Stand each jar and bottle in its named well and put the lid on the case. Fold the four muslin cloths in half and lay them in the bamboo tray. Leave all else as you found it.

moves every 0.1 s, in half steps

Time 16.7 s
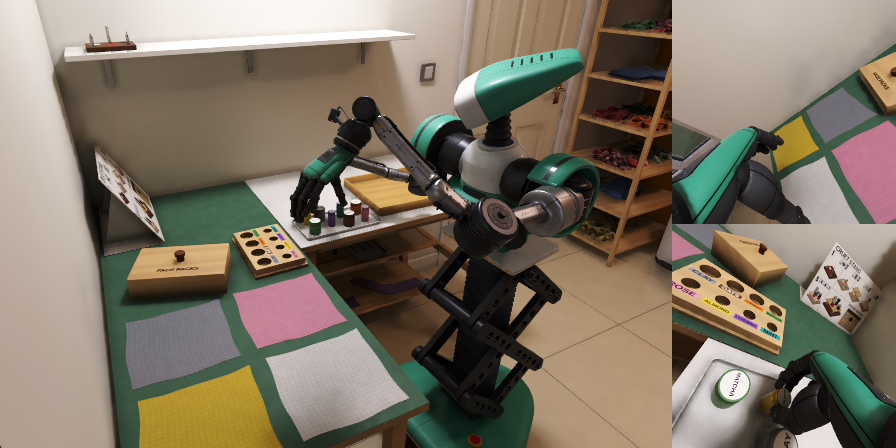C528 R472686632499600499402499481022t515528625i524563626m506567625r490540566l478539560e576662642 L489608478499600500586501550096t515512623i521394624m504394625r487393622l472396602e571607451

Rt501509497i499498499m500495498r500500499l500500498
Rt502513496i499497498m500494498r500500497l501500497
Rt501511497
Ri499495499r500500497l501501497
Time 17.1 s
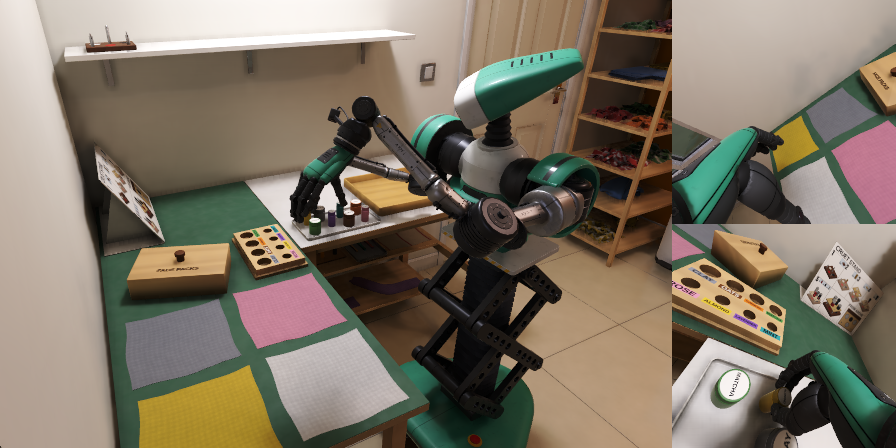C528 R472687632500600499402499481020t516531624i524564625m506566625r490540563l479539557e576662642 L489608478499600500586501550096t515512623i521394624m504394625r487393622l472396602e571607451

Rm500494498r500500497
Rt500510497l501501498
Rt500511497r500500497l500500498
R500490500l500500498
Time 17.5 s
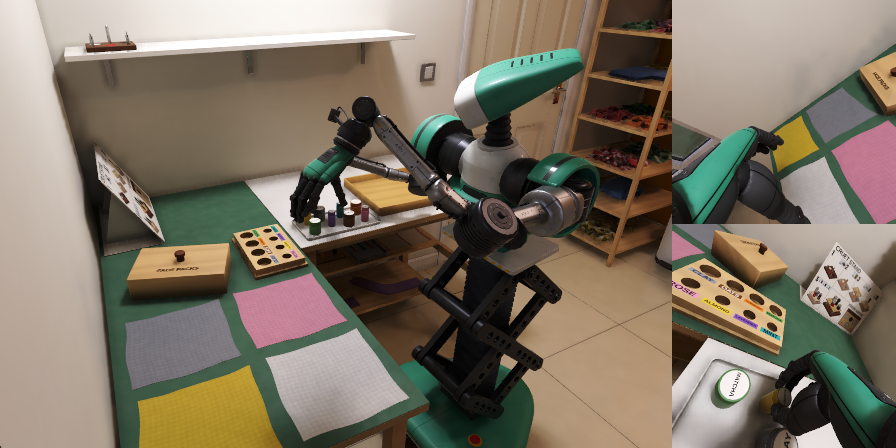C528 R472686632500600499402499481020t515530624i523564625m506566625r490540560l479540554e576662642 L489608478499600500586501550096t515512623i521394624m504394625r487393622l472396602e571607451

R500476500r500501497l500500498
R500456498l500501498
R500438498
R495434485t501511497i499495498r499501499l500501499
